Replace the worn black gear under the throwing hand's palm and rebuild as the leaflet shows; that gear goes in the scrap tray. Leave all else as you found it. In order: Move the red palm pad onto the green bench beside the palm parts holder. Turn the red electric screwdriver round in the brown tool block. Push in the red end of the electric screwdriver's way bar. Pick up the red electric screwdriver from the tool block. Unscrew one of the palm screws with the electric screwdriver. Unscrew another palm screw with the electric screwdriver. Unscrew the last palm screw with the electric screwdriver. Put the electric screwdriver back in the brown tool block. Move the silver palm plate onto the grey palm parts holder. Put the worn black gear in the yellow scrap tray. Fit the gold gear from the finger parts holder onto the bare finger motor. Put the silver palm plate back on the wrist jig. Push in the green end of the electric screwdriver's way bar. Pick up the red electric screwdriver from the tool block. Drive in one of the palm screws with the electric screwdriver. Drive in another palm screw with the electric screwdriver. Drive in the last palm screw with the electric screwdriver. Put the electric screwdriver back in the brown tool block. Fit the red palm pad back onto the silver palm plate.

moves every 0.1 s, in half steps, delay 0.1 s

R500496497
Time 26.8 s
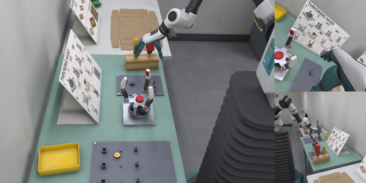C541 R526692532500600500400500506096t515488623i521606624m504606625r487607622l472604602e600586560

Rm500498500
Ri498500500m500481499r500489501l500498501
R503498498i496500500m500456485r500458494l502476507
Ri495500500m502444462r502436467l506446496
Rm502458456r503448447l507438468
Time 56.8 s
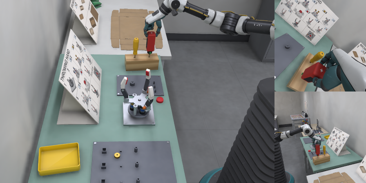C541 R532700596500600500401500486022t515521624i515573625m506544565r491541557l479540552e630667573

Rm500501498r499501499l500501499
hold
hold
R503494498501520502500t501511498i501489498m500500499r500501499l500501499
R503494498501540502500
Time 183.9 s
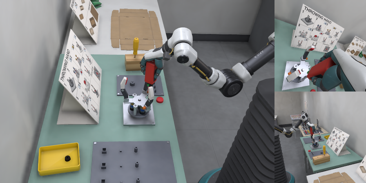C541 R526689495499600500411499546035t519522624i520572625m504571625r486568621l472568609e609691487

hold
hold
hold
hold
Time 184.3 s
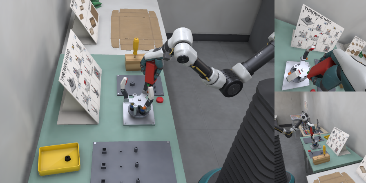C541 R527689495499600500411499546035t519522624i520572625m504571625r486568621l472568609e609691487

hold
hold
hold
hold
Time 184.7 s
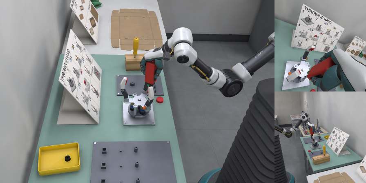C541 R526689495499600499411499546035t519522624i520572625m504571625r486568621l472568609e609691487

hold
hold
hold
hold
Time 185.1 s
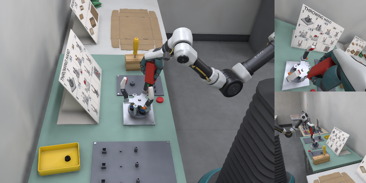C541 R527689495499600500411499546035t519522624i520572625m504571625r486568621l472568609e609691487

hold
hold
R502508499500498497500
R503490498500494497500
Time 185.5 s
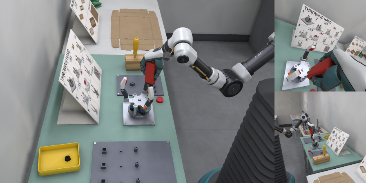C541 R527689495499600499411499546035t519522624i520572625m504571625r486568621l472568609e609691487

R500484497500484497500
R502484496502472499500
R506482498501464502500
R510484497501460502500
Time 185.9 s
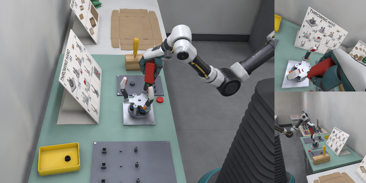C541 R526687495501600500405501531035t519522624i520572625m504572625r486568621l472568609e609691489

R509484499498460501500
R505486496500460500500
R503488500500464500500
R503490498500470500500
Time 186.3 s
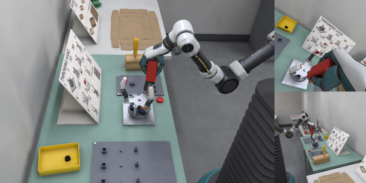C541 R527686495500600500400500506035t519522624i520572625m504572625r486568621l472568609e608692494

R503490498500482500500
hold
R503494498
hold
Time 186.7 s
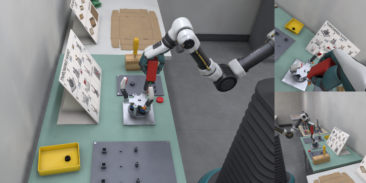C541 R527685494500600500400500498035t519522624i520572625m504572625r486568621l472568609e607692496

hold
hold
R503494500500514500500
R502496499500528500500
R502496499501538502500
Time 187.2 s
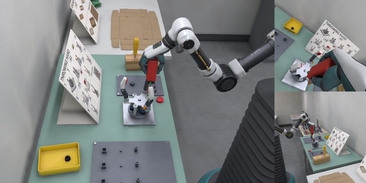C541 R527685495501600500400501506035t519522624i520572625m504572625r486568621l472568609e608692494

R500496497501540502500
R500494500503540500500
R500494500502538499500
R500494500503536500500
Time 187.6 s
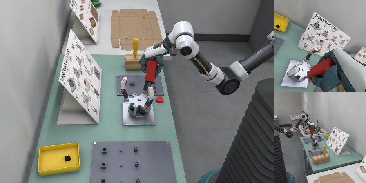C541 R527685495500600500404500529035t519522624i520572625m504572625r486568621l472568609e608691490

R502496499501532502500
R502496499501520502500
hold
hold
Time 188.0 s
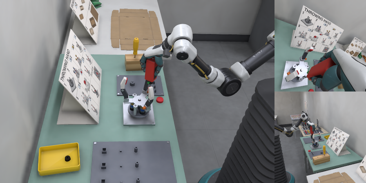C541 R526685495500600501411500545035t519522624i520572625m504572625r486568621l472568609e608689486

hold
R503496498
R505500496
R505504496
R504508499
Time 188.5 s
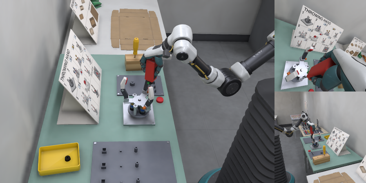C541 R526686495500600501411500545035t519522624i520572625m504572625r486568621l472568609e608690486

R504510499
R504516499502502499500
R503520498
R503524498500500500500
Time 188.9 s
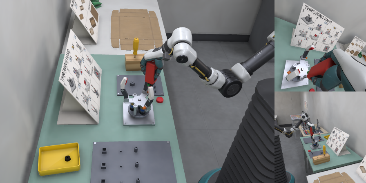C541 R527689495500600501411499546035t519522624i520572625m504572625r486568621l472568609e610691486

R503524498
hold
hold
hold
